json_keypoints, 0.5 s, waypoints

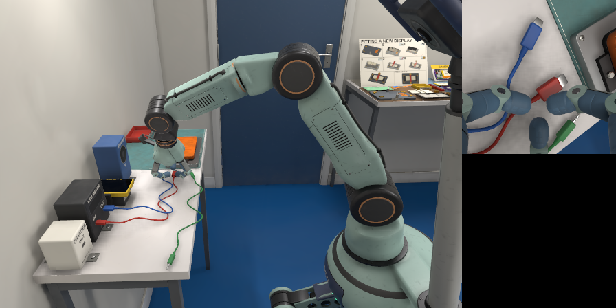R 508 -210 21, 3 -37 -93, -85 -50 18, 17, tips 0 -17 132, 14 8 132, -15 9 133. Base. Camera 352 607 516, -3 -88 -47, -100 4 -2
{"arm": {"points": [504.9, -165.5, 132.0, 523.8, -201.0, 17.4, 492.0, -219.5, 24.0], "thumb": [0.0, -16.6, 132.5], "index": [14.1, 8.2, 132.4], "middle": [-14.8, 8.5, 132.6]}, "base": [0.0, 0.0, 0.000]}

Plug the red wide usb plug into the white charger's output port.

{"arm": {"points": [502.2, -169.9, 114.7, 524.9, -203.0, 0.0, 494.5, -225.2, 6.8], "thumb": [0.0, -17.0, 132.8], "index": [14.1, 8.0, 132.5], "middle": [-14.8, 8.6, 132.8]}, "base": [-0.5, -0.1, 0.000]}
